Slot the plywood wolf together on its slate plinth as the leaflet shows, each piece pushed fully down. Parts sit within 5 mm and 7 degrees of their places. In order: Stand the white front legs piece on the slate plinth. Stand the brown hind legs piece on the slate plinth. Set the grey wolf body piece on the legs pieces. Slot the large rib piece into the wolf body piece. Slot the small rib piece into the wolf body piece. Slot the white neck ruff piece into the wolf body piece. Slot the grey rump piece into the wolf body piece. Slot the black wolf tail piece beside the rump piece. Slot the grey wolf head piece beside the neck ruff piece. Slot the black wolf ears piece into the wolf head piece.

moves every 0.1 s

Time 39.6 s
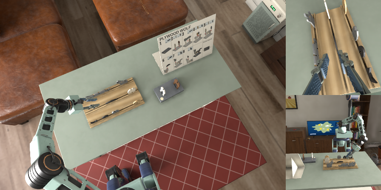C575 R424762310553580528545501411030e418657225

R500500500500500500500
R499500504
R496501508
R493502514
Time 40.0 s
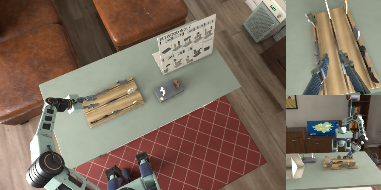C575 R424762311553580528545501411030e418659226

R490502519
R488503524
R488505526
R490511524
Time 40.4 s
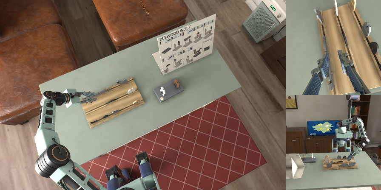C575 R418763321554580527545501410030e419669232

R495517519
R501521513
R504522507501500500486
R505519503
